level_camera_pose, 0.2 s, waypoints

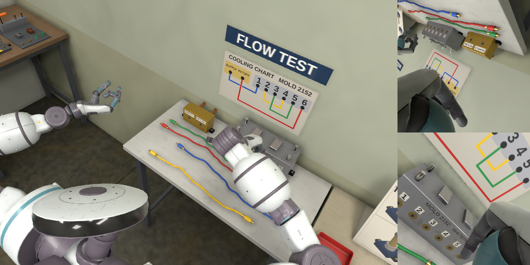R 284 932 710, 33 94 -12, 66 -14 74, 11, tips 21 36 153, 23 80 155, 8 54 93. L -310 824 988, 36 -36 86, -92 -30 26, 13, tips 22 -35 153, 23 -81 154, 9 -55 93. Base. Camera 1080, 5 74 67, 100 -7 0
R571733427533594488566486574011t500500500i500500500m500500500 L422706497536464586408470526013t500500500i500500500m500500500 B500500500

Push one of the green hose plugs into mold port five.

R573736428541589483562486577012i500501500 L427707496529466589405485526013i500499500m499500500
